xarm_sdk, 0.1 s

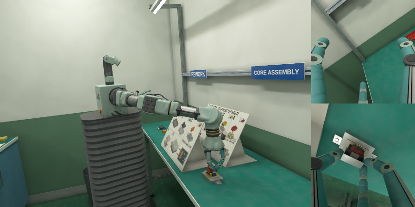R 305 -768 67, 0 -1 -100, -18 -98 1, 32, tips 0 -53 147, 7 6 147, -8 5 147. L 448 314 271, 94 -33 -7, -33 -94 -5, 142, tips 0 82 147, 71 -41 147, -71 -41 147. Base. Camera -260 -1467 520, 39 91 -16, 91 -40 -9
right.set_servo_cartesian([305.3, -768.3, 67.3, 179.7, -0.2, -10.3])
right.set_gripper_position(189)
right.move_thumb(0.0, -52.9, 147.0)
right.move_index(7.4, 5.5, 147.3)
right.move_middle(-7.7, 5.3, 147.3)
left.set_servo_cartesian([448.4, 314.5, 271.2, -146.8, -85.1, -52.4])
left.set_gripper_position(850)
left.move_thumb(0.0, 82.0, 146.6)
left.move_index(71.1, -41.1, 146.5)
left.move_middle(-71.1, -41.1, 146.5)
base.move(0.0, 0.0, 0.0)

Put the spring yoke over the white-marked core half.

right.set_servo_cartesian([305.4, -769.2, 54.4, 179.7, -0.2, -10.3])
right.set_gripper_position(171)
right.move_thumb(0.0, -50.7, 147.0)
right.move_index(7.6, 4.4, 147.0)
right.move_middle(-6.7, 4.1, 147.0)
left.set_servo_cartesian([448.5, 314.4, 271.2, -146.6, -85.1, -52.6])
